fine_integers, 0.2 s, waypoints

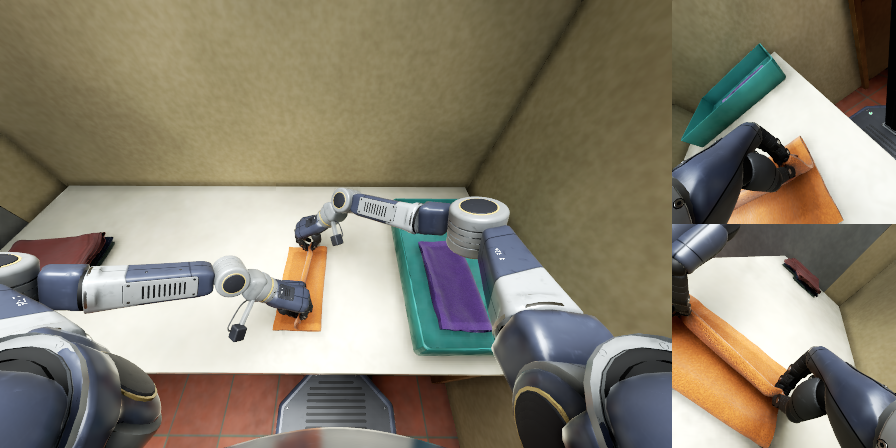R 516 93 53, 0 4 -100, -1 100 4, 2, tips 16 34 125, 20 52 126, 6 51 126, -13 47 122, -27 49 109. L 300 105 54, 0 0 -100, -1 100 0, 0, tips 17 -40 125, 22 -56 127, 8 -53 127, -13 -48 122, -27 -48 109. Base. Head 0 52. Camera 110 1 694, 62 0 -79, 0 -100 0
51608,9254,5299,139,-31389,-683,192,1561,3419,12466,2031,5167,12561,597,5056,12649,-1254,4669,12180,-2738,4900,10933,29995,10459,5387,101,-31392,-8,0,1723,-4008,12495,2234,-5603,12657,783,-5279,12657,-1313,-4808,12162,-2705,-4843,10938,0,0,0,15,9022

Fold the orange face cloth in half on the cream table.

51622,10243,4516,125,-31410,-689,0,2067,7435,10349,1929,2964,11466,478,3575,11844,-1253,4738,12178,-2721,4908,10928,29896,11453,4535,99,-31394,-33,0,2070,-8014,10183,1899,-3132,11456,484,-3843,11858,-1285,-4749,12159,-2747,-4915,10936,3,-11,-1,13,9022
